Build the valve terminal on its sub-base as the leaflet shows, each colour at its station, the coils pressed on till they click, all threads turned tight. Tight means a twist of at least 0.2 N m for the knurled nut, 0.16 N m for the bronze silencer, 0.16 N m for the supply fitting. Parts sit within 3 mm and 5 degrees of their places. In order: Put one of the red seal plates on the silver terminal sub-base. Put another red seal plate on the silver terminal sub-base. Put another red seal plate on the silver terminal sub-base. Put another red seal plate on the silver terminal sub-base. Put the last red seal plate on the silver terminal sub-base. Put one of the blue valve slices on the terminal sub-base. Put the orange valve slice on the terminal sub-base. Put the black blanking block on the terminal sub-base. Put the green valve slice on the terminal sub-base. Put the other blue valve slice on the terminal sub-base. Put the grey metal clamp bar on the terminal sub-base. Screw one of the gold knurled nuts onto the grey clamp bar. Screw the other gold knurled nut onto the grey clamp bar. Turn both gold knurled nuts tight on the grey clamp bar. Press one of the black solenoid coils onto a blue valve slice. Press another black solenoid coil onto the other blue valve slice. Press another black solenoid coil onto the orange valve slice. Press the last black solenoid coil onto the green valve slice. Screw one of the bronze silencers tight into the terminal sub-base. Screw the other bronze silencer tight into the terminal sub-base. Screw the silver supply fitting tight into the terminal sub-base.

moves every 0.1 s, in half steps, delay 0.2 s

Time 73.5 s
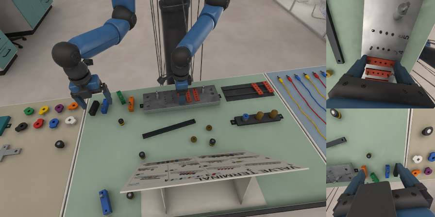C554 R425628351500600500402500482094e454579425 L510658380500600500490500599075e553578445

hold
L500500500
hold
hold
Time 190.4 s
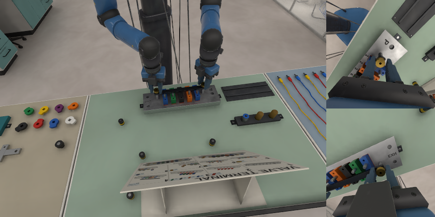C554 R482645380500600500400500501031e433585443 L538645386500600500567500425030e551588465

R500500500500382500500 L500500500500382500500
R500500500500382500500 L500500500500382500500
R500500500500382500500 L500500500500382500500
R500500500500382500500 L500500500500384500500
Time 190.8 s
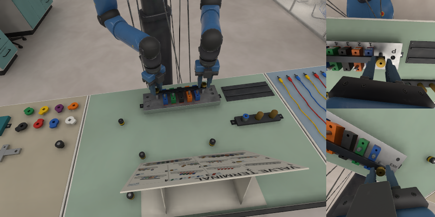C554 R482645380500600500437500422031e433585443 L538645386500600500600500506030e551588465

R500500500500382500500 L500500500500382500500
R500500500500384500500 L500498500500382500500
R500500500500382500500 L500498500500382500500
R500498500500382500500 L500500500500382500500
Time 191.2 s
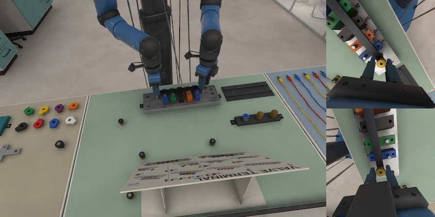C554 R482645380500600500521500402031e433585443 L538645386500600500558500582030e550588464

R500498500500382500500 L500500500500382500500
R500500500500382500500 L500500500498382501500
R500500500500384500500 L500500500500384500500
R500500500500384500500 L501500502500384500500
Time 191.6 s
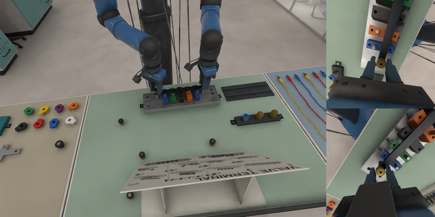C554 R482645380500600500590500456031e433585443 L538645386500600500472500596030e550588464

R500500500500388500482 L500498500500390500482
R500500500500424500500 L500498500500424500500
R500500500500464500500 L500500500500462500500
R500498500500486500500 L500500500500486500500
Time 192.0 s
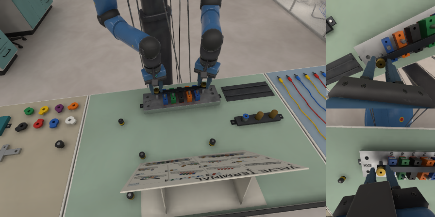C554 R482645380500600500593500536031e433585443 L538645386500600500410499544030e550588465

hold
hold
hold
hold
hold
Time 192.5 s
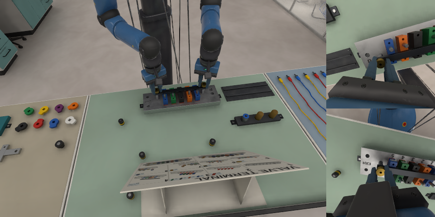C554 R482645380500600500589500546024e433585443 L538645386499600500406499535024e550588465

R498498501500550500500 L500500500499550498500
R498500501500600500500 L500500500499600498500
R498500501500618500500 L500500500500618500500
R500500500500618500500 L502500499500618500500
R500500500500618500500 L502500499500618500500
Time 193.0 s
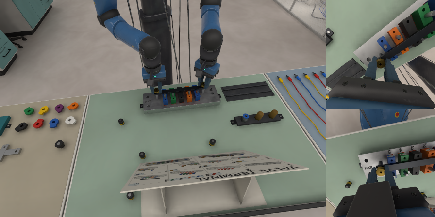C554 R482645380500600500600500500024e433585443 L537645386500600500433500574024e551588465

R500500500500618500500 L502500499500618500500
R500500500500618500500 L503500498500618500500
R500500500500618500500 L503500498500618500500
R500500500500618500500 L502500496498618501500
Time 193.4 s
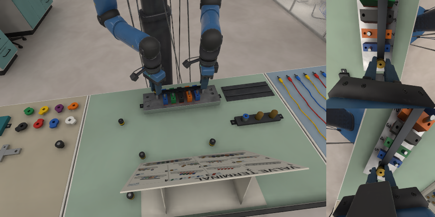C554 R482645380500600500562500421024e433585443 L537645386500600500516500599024e550588465

R500500500500618500500 L502500496498620501500
R500500500500618500500 L502500496498620501500
R500500500500618500500 L501500494498618501500
R502500499500618500500 L501500494498618501500
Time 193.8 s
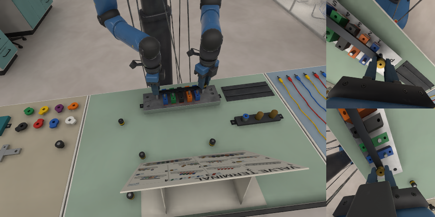C554 R482645381500600500477500403024e433585443 L538645386500600501587500549024e550588465

R502500499500618500500 L501500494498618501500
R500500497498618501500 L499500496498618501500
R500500497498618501500 L499500496498618501500
R500500497500618500500 L499500496498620501500
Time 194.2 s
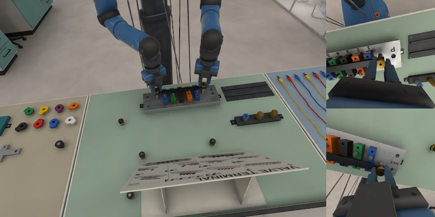C554 R482645381500600500410500457024e433585443 L538645386500600501593500463024e550588465

R499500498500618500500 L499500496498620501500
R499500498500616500500 L498500497498618501500
R499500498500616500500 L498500497498618501500
R499500498500618500500 L498500497500618500500
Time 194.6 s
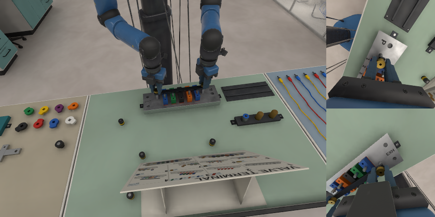C554 R482645381500600500410500544024e433585443 L538645386500600500529500404024e551588465

R499500498500618500500 L498500497500618500500
R499500498500618500500 L496500498500618500500
R499500498500618500500 L497500500500618500500
R499500498500618500500 L497500500501618502500
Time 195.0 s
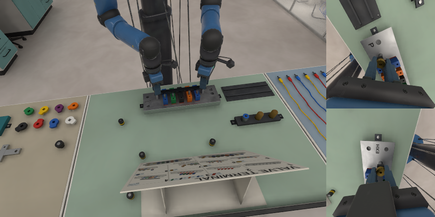C554 R482645381500600500478500598024e433585443 L538645386500600500443500418024e551588465

R497500500500610500510 L497500500501610502510
R497500500500576500507 L500500500500576500507
R497500500500538500500 L500500500500538500500
R497500500501514502500 L500500500500514500500
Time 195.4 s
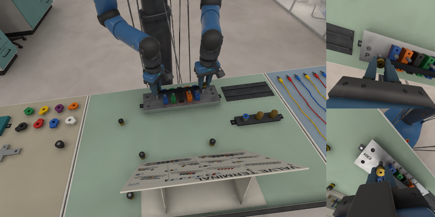C554 R482645380501600500557500582024e433585443 L538646386500600500401500487024e550588464

hold
hold
hold
hold
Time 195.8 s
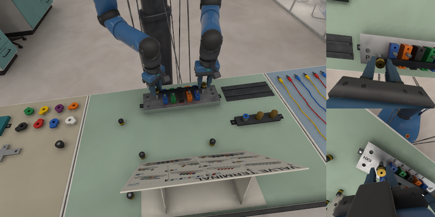C554 R482646380500600501566500575031e433585443 L538646386500600500400500497031e550588465

hold
R500498500499450498500 L500498500500450500500
R500498500500400500500 L500498500500400500500
R501500502500384500500 L500500500500384500500
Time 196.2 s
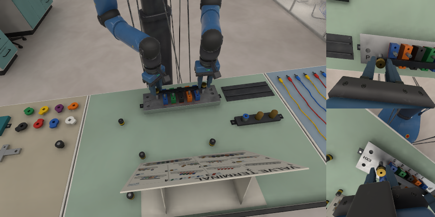C554 R482645380500600500562500579031e433585443 L538646386500600500400500492031e550588465

R501500502500384500500 L500500500500384500500
R500500500500382500500 L500500500500382500500
R500500500500382500500 L500500500500382500500
R500500500500382500500 L498500501500382500500
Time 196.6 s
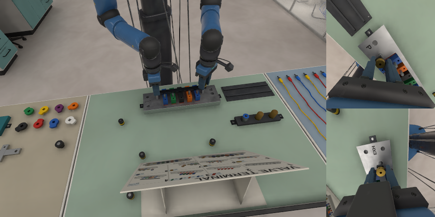C554 R482645380500600500479500598031e433585443 L538645386500600500442500418031e550588465

R500498500500382500500 L498500501500382500500
R500498500500382500500 L500498500500382500500
R500500500501382502500 L500498500500382500500
R500500500501382502500 L500500500500382500500
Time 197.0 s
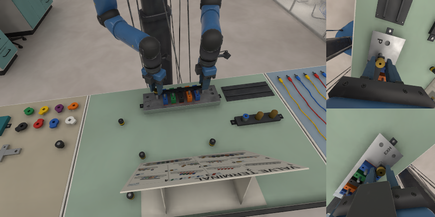C554 R482645380500600500410500544031e433585443 L538646386500600500528500404031e551588465

R500500500500382500500 L500500500500384500500
R500500500500382500500 L500500500500382500500
R500500500500384500500 L500500500500382500500
R500500500500384500500 L500500500500382500500
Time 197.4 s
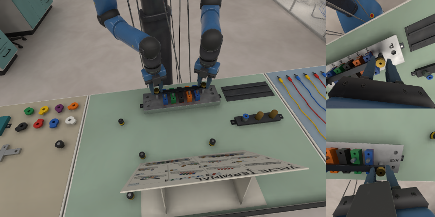C554 R482645380500600500410500457031e433585443 L538645386500600500592500462031e551588465

R498500501500382500500 L500498500500382500500
R500498500501382502500 L500498500500382500500
R500498500501382502500 L500500500500384500500
R500500500500382500500 L500500500500384500500
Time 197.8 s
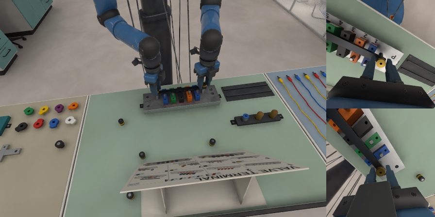C554 R482645380500600500476500403031e433585443 L538645386500600500587500549031e551588465

R500500500500382500500 L500500500500382500500
R500500500500382500500 L500500500498382501500
R500500500500382500500 L500500500498382501500
R500500500500382500500 L500500500500382500500
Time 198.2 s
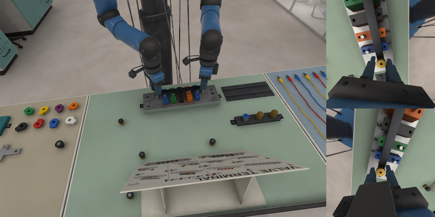C554 R482645380500600500561500421031e433585443 L538645386500600500517500599031e550588464

R500498500500382500500 L500498500500382500500
R500498500500382500500 L500498500500382500500
R500500500500390500482 L500500500500390500482
R500500500500426500500 L500500500500424500500
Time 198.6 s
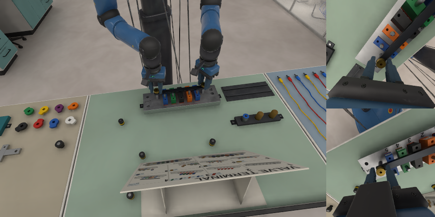C554 R482645380500600500600500499031e433585443 L538645386500600500433500574031e550588465

R500500500500464500500 L500500500500462500500
R500500500500486500500
L500500500500498500500
hold
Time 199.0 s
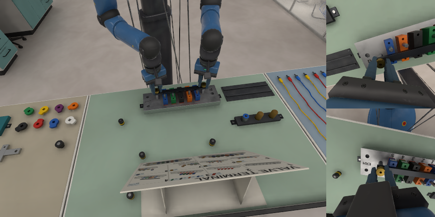C554 R482645380500600500589500545024e433585443 L538645386500600500406500535024e550588465

hold
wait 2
R498500501500550500500 L500500500500550500500
R498500501500600500500 L500500500500600500500
R498500501500616500500 L501500502500616500500
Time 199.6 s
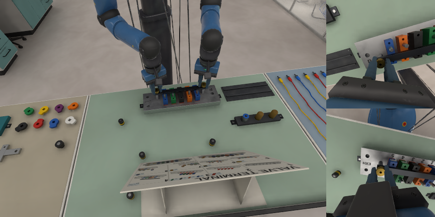C554 R482645380500600500591500541024e433585443 L538645386500600500408500539023e550588465

R500500500500618500500 L502500499500618500500
R500500500500618500500 L502500499500618500500
R500500500500618500500 L502500499500618500500
R500500500500618500500 L503500498500618500500
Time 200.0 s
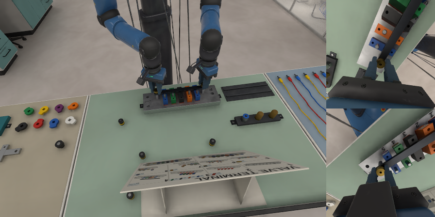C554 R482645380500600500590500456024e433585443 L537645386500600500472500596023e550588465

R500500500500618500500 L503500498500618500500
R500500500500618500500 L502500496500618500500
R500500500500618500500 L502500496500618500500
R500500500500618500500 L502500496498618501500
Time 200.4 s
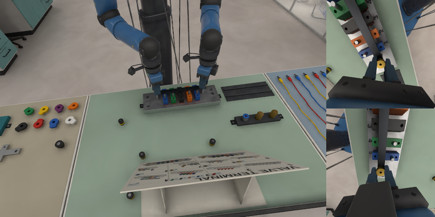C554 R482645380500600500522500402024e433585443 L537646386500600500557500582023e551588465

R500500500500618500500 L501500494498618501500
R500500500500618500500 L501500494498618501500
R502500499500618500500 L501500494498618501500
R500500497498618501500 L501500494498618501500
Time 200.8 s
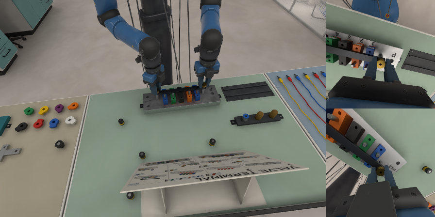C554 R482645381500600500437500422024e433585443 L538646387500600501600500507023e551588465

R500500497498618501500 L498500494498618501500
R499500498500618500500 L498500494498618501500
R499500498500616500500 L498500494498618501500
R499500498500616500500 L498500497498618501500
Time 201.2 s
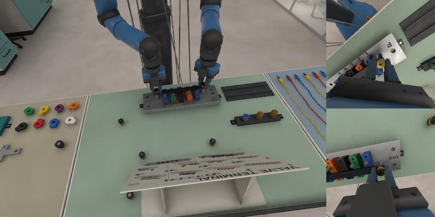C554 R482645381500600500400500501024e433585443 L538646386500600500568500426023e551588465

R499500498500618500500 L498500497500620500500
R499500498500618500500 L498500497500620500500
R499500498500618500500 L496500498500618500500
R499500498500618500500 L496500498501618502500
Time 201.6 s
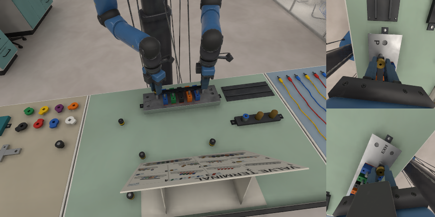C554 R482645381500600500438500578024e433585443 L538646386500600500484500401023e551588465

R499500498500618500500 L497500500501618502500
R499500498500618500500 L497500500500618500500
R497500500500612500510 L497500500500610500510
R497500500500576500507 L498500501500576500507
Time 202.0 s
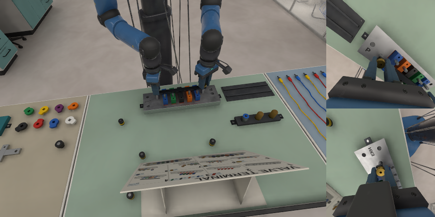C554 R482646380500600500523500597024e433585443 L538646386500600500413500451023e550588464

R497500500500536500500 L500500500500538500500
R497500500500514500500 L500500500500514500500
hold
hold
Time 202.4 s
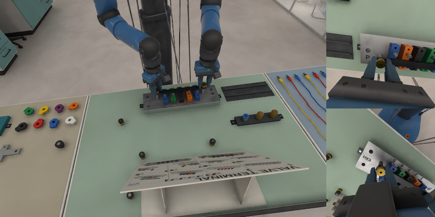C554 R482646380500600500565500576034e433585443 L538646386500600500400500497033e550588465

hold
hold
hold
hold
R500500500500452500500 L498500501500454500500
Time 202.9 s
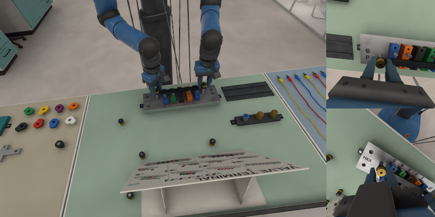C554 R482646380500600500566500575031e433585443 L538646386500600500400500497030e550588465

R500500500500406500500 L498500501500406500500
R500500500500390500500 L500498500500390500500
R501500502500390500500 L500498500500390500500
R501498502500390500500 L500500500500390500500
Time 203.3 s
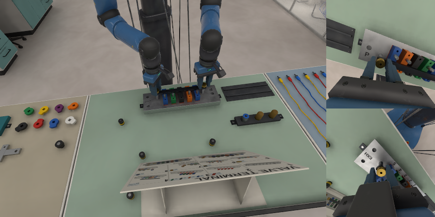C554 R482646380500600500536500593031e433585443 L538646386500600500407500463030e551588465

R500498500500390500500 L500500500500390500500
R500500500500390500500 L500500500500390500500
R500500500500390500500 L500500500500390500500
R500500500500390500500 L500500500500390500500
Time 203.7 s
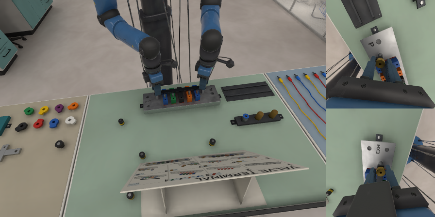C554 R482645380500600500455500589031e433585443 L538646386500600500465500406030e551588465

R500500500500388500500 L500500500500390500500
R500500500500388500500 L500500500500390500500
R500500500500390500500 L500500500500390500500
R500500500500390500500 L500498500500390500500
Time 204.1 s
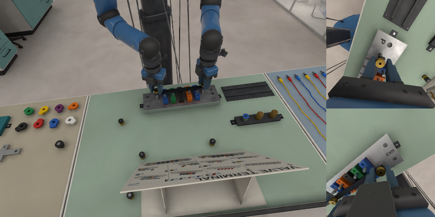C554 R482646380500600500403500525031e433585443 L538646386500600500547500411030e551588465

R500500500500390500500 L500498500500390500500
R500498500500390500500 L500500500500390500500
R500498500500390500500 L500500500500390500500
R500500500498390501500 L500500500500390500500
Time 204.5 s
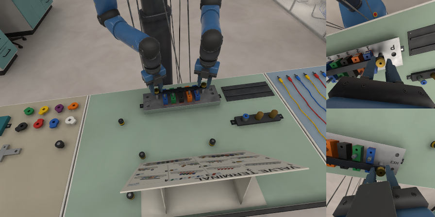C554 R482646380500600500417500445031e433585443 L538646386500600500597500475030e551588465

R500500500498396501482 L500500500500396500482
R500500500501428502500 L500500500500428500500
R500500500500464500500 L500498500500464500500
R500500500500486500500
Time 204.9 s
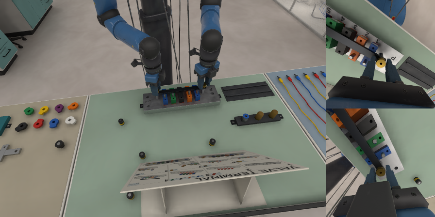C554 R482646380500600500484500401031e433585443 L538646386500600500584500554030e550588465

L497498500500498500500
hold
hold
hold
